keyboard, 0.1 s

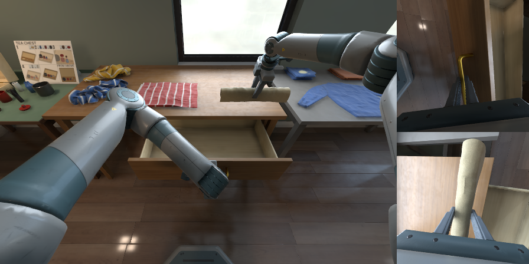R 295 413 703, 0 95 31, 0 31 -95, 47. L 42 619 327, 1 86 51, 0 -51 86, 12. Base. Head 0 45. Camera 1329, 0 71 70, 100 0 0

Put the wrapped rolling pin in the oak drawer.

R> x10 L> f1 s4 x12
